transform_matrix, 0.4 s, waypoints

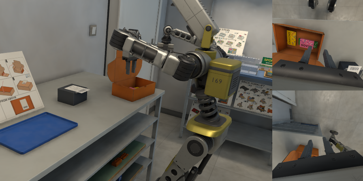R 443 -349 191, 0 0 -100, -88 -48 0, 35. L 440 43 172, 1 -6 -100, 5 100 -6, 40. Base. Camera -392 1252 540, 52 -80 -31, -82 -57 10
right matrix: 0.475 -0.880 0.004 0.443 -0.880 -0.475 -0.001 -0.349 0.002 -0.003 -1.000 0.191; gripper: 0.035
left matrix: -0.999 0.054 0.008 0.440 0.053 0.997 -0.058 0.043 -0.011 -0.058 -0.998 0.172; gripper: 0.040
base: 0.000 0.000 0.000

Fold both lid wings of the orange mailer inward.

right matrix: 0.475 -0.880 0.004 0.443 -0.880 -0.475 -0.001 -0.348 0.003 -0.003 -1.000 0.191
left matrix: -0.824 0.566 0.008 0.445 0.564 0.822 -0.081 0.064 -0.052 -0.062 -0.997 0.195
